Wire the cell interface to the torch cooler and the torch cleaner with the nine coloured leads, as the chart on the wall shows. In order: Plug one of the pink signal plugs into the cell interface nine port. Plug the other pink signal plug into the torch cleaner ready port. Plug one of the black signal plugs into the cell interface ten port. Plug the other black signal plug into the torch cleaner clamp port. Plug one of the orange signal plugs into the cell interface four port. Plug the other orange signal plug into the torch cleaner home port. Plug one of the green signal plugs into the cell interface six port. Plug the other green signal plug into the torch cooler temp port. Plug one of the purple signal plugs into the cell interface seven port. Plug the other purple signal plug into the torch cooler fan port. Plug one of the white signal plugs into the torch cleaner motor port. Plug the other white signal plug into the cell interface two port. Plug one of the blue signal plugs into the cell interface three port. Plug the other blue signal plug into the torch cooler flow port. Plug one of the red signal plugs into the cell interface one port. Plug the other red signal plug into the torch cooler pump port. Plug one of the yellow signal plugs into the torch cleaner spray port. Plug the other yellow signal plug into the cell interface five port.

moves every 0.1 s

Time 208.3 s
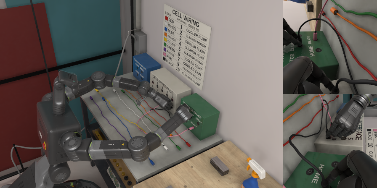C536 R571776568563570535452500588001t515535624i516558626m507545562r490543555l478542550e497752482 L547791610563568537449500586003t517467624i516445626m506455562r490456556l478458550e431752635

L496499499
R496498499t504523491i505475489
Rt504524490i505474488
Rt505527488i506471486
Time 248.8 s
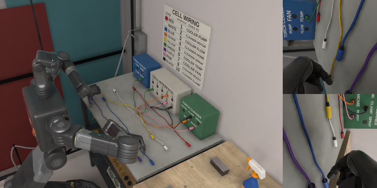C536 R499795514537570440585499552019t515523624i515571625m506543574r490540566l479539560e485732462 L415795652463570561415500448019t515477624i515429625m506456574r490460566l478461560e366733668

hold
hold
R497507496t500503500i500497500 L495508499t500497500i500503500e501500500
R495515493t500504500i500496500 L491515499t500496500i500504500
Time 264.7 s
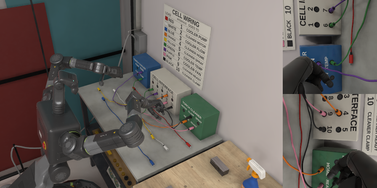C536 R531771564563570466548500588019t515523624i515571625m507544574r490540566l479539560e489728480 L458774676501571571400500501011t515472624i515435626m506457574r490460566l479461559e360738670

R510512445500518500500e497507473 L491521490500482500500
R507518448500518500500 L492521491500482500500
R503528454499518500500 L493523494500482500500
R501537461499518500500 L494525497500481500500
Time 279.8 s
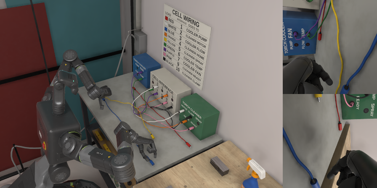C536 R514795507535571439587500549018t515524624i515571625m506543574r490540566l479539560e480743447 L435795647465571561413500450018t515477624i515430626m507456574r490460566l478460559e385727661

R500512498 L497512503
R501517496i500495500 L496517504500500501500i500506500
R501515496t500504500i500495500 L497516504t500496500i500506500
R500510498t500504500i500495500 L497511503t500496500i501506500
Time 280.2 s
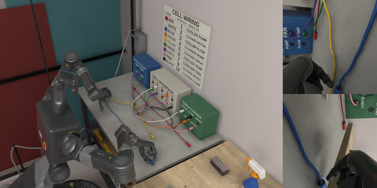C536 R514800506534571439587500549010t515529624i515565626m506543574r490540566l479539560e481746447 L434800649464570561413499450010t515471624i515437626m507456574r490460566l478460559e386730662

R499506499i500495500e501499503 L498506501t500496500i501507500
Rt500504500i500494500 Lt500496500i501507500
Rt500504500i501494500 L499501500t500496500i501507500
Rt500504500i501493500 L499501500500499500500t500494498i501508497
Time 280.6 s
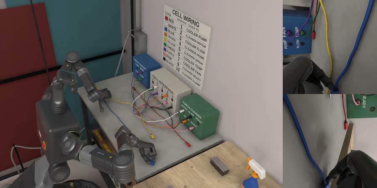C536 R515801506535571439587499549004t515533624i515561626m506543574r490540566l479539560e481745447 L434802649465571562413500450004t515469625i516442627m507456574r490460566l478460559e387730662

R499501499499501501500t500504499i501492498 Lt502482494i503518492m500500497r500500498l501500498
Rt502515495i504481493m500500498r500500498l500500498 Lt504472488i506528485r500500497
Rt504526489i506471486m500500497r500500497l501500497 Lt504470487i506530484m500500497l501500497
R499498500t504529487i506469484m500500497 L499497500t504470487i507531484m500500497r500500497
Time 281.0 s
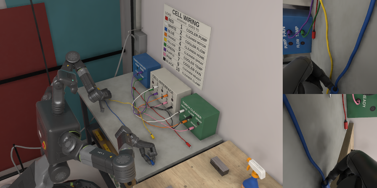C536 R515801506534571438588500548001t515535624i516559626m506543572r490540564l479539558e481745448 L434802649464570561414500450002t515466624i516443626m507456571r490460563l479460557e387730662

R499492501t504530486i506467483m500500497r500500497l501501497 L500491501m500500497r500500497l500500498
R501481504500496500500t504530487m500500497r500500497 L502482503500504501500i506531484m500500497l500500498
R503469509500490500500t503523491i505475489m500500497l500500498 L506474506500510501500m500500497r500500497l500500498
R504461517500485500500t502515495i503483494m500500497r500500497l500500498 L509471509500515502500
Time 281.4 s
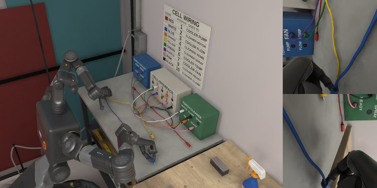C536 R516796508537571440585501553001t515535624i516558626m506544569r490540561l479540555e480744446 L436797650467570563411499454002t515466624i516443626m507456568r490460560l479460554e383728663

R506456526500483500500t502514495i503484494m500500497l500500498 L512474513501517503500m500500497r500499497l500499498
R508457535500482500500t502516494i503482493m500500497r500501497l500501498e498480509 L515479517501518503500
R509462543500482500500t502519493i503479491m500500497l500501498e502476517 L518483520501518503500m500500497l500499498e471514509
R507469548500483500500t502522492i504476490m500500497e506478523 L518487523501518503500r499499499
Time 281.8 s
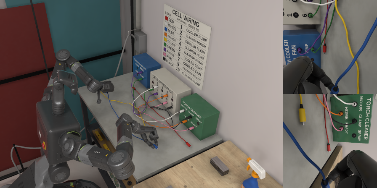C536 R519781520550571450571501571002t515534624i516558626m506544565r490541558l479540553e479737449 L442788656479568570403495476002t515466624i516443626m507456565r490459558l479459552e371729666

R504476552501483499500t503525490i505474488m500501498r499501499e508479528 L518490524501517502500
R501483555501482500500t504528488i506472486l500501499 L517493525501517502500
R500488556501482500500t504531486i506469484m500501499 L517495525501518503500m500499499r500499499l500499499e480521508
R499492556500482500500r500501499 L517496527501518503500e480525509
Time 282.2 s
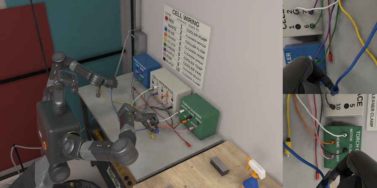C536 R521773541560571462553501585002t515534624i516557626m506545563r490541557l478541551e483730460 L450785665493567574400492498002t515466624i516443626m507456563r490458557l478459551e363735669

R499494557501482499500 L517498528500518503500e482522507
R498497557501482500500r500502499 L517499528500518502500e486513503
R498498557501482500500 L516499527501518502500
R498499557500482500500 L516499526501518503500
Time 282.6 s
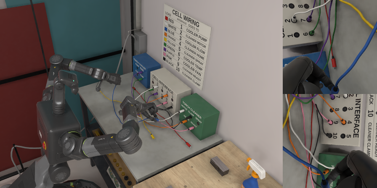C536 R522772564567571477532501595002t515534624i516557626m507545563r490543556l478542551e487727474 L458785676508566574403488521002t515466624i516443626m507455563r490458556l478458551e357741670

R498500556501482500500e508501537 L516500527501518503500
R498501556501482500500e506500535 L517500527501518503500
R498501556501482500500 L516501527501518503500
R498501556501482500500 L516500527501518503500
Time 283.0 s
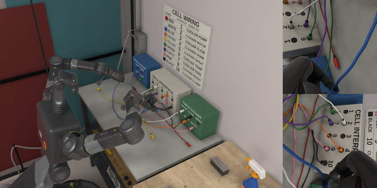C536 R521772587570571493509501600002t515534624i516557626m507545563r490543556l478542551e489727488 L465786687521566572411483543002t515466624i516443626m507455563r490458556l478458551e357742671

R498501555501482500500 L516501527501518502500
R499502555501482500500 L517501527501518502500
R499502555501483500500e500508541 L517501527501518502500
R500503556501482499500 L517503527502518503500
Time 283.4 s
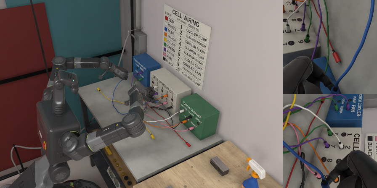C536 R521773609570571509486501599002t515534624i516557626m507545563r490543556l478542551e491730503 L472787697535567566424480561002t515466624i516443626m507455563r490458556l478458551e361744672

R501503556501482499500 L517505527502518503500
R505505551501482500500 L518507525502518503500
R511505542501482500500 L521507523501518503500
R516505529501484500500 L521506518501516503500t506470487r500499500
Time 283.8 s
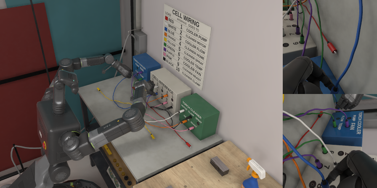C536 R523775630566571525464500593002t515534624i516557626m507545563r490543556l478542551e491738518 L480790707547568557441476577002t515466624i516443626m507455563r490458556l478458551e373750672

R517503516500486500500 L518504512501514502500
R512501507500490500500 L511501507501510501500
R505499502 L504499502
Rt504528488i505473487 L500498500501501500500
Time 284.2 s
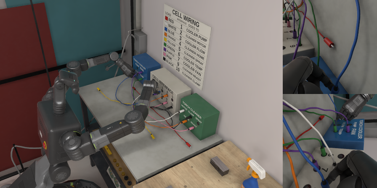C536 R528776635561571534451500587002t515534624i516557626m507545563r490543556l478542551e491746524 L485791711553568550453475584002t517467624i516444626m507455563r490457556l478458551e383753671

Rt503520493i504480492r500500499l500500499
Rt502515495i502485494 Lt502470487i506529485
Ri500485494
Rt504515495i498484494
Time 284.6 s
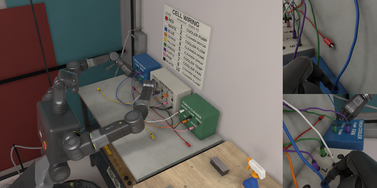C536 R528776635562571534451500587002t514534624i516558626m506545563r490543555l478542550e491746524 L485791711553568551453474584002t518467624i516444626m507455563r490457556l478458551e384753670

R500500498i502485494 L500498498
R500500498 L500498497
hold
hold
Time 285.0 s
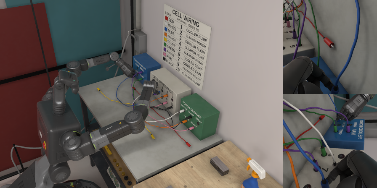C536 R528776635562571534451500587002t517534624i516558626m507545562r490543555l478542550e491746524 L485791711553568551453474584002t517467624i516444626m507455563r490457556l478458551e384753670

hold
R502496500500497500500t500515495r500500501l500500501 L502497500500504501500t501470487i506530485
R505495502500494500500 L505497500500506501500
R507496503500494500500 L507497501500506501500
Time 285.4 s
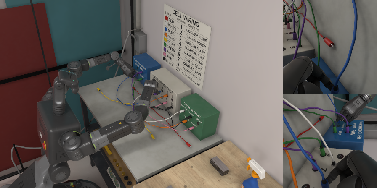C536 R529775636560571536448500586002t517534624i516558626m507545562r490543556l478542551e491748525 L486791711554569549456474586002t517467624i516444626m507455563r490457556l478458551e387753670

R506498502 L507498501
R505498500 L505499502
R506498499t500516495i503483494l501500500 L503498502
R507499499t500519493i503480492 L503499503
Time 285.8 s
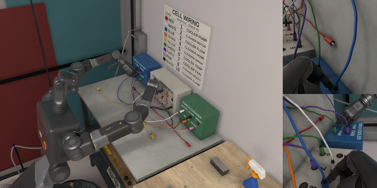C536 R531775636559571538445501584002t517534624i516558626m507545562r490543556l478542551e491749527 L488791712555569547459474587002t517467624i516444626m507455563r490457556l478458551e391754668

R507500500t500522492i504477491 L504499503
Rt501525490i505474489
Rt501527488i506471486
Rt501530487i506468484
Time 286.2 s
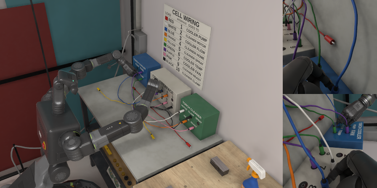C536 R531775637559571538445500584001t517535624i516558626m507545562r490543556l478542551e490750528 L489791712555569547459474587002t517467624i516444626m507455563r490457556l478458551e393754667

hold
hold
R506500498 L503499502
R507500498 L504500502
